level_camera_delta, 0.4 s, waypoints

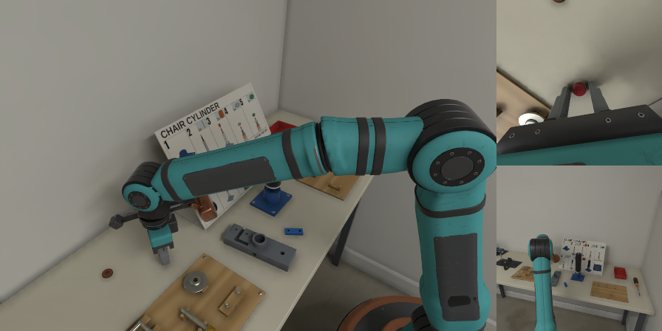R -199 660 500, 0 100 0, -42 0 91, 35. Base. Camera 1455, 2 60 80, 100 -3 0

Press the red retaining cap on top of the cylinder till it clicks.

R500501501500500500465 B500500500
